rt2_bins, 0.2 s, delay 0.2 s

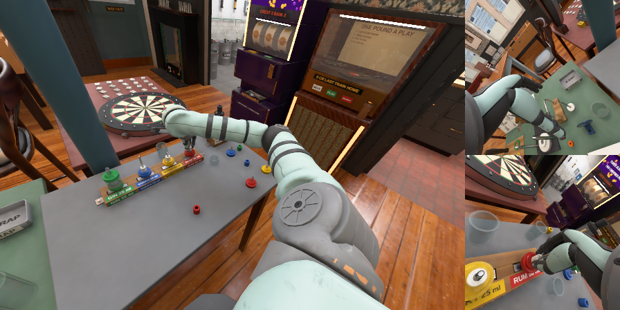R 536 -406 72, 2 1 -100, 47 -88 0, 9, tips 13 29 105, 18 52 105, 3 50 105. L 516 205 284, 0 0 -100, -100 0 0, 81, tips 13 10 103, 18 -89 104, 3 -90 105. Base. Head -52 37. Camera 118 -69 516, 40 -63 -67, -78 -61 11

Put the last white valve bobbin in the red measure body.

0 128 128 128 128 128 128 255 128 119 130 128 132 130 128 130 129 128 128 128 128 128 128 0 128 128 128 128 128 128 128 128 128 128 128 128 128 128
